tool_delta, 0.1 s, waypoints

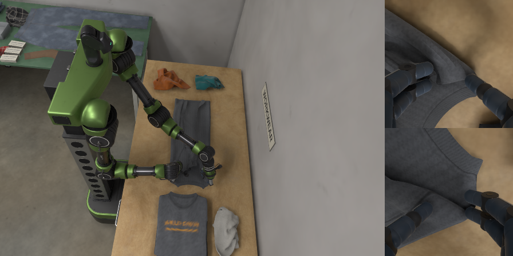R 57 1595 739, 0 100 6, -45 5 -89, 37, tips 0 -28 145, 12 27 147, -12 27 147. L 250 1593 729, 0 99 10, 41 9 -91, 38, tips 0 28 145, 12 -27 146, -12 -27 147. Base. Camera 2432, 8 82 57, 99 -10 0

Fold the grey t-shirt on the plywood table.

R499501509500500500501t500500501i500500500m500500500 L501501509500500500501t500500500i500500500m500500500 B500500500
